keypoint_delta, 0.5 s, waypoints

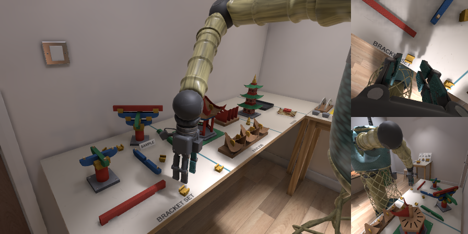R 40 406 512, 0 100 0, 51 0 86, 47. Camera 502, 1 38 92, 100 -3 0

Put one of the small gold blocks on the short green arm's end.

R502571498492500506509500495
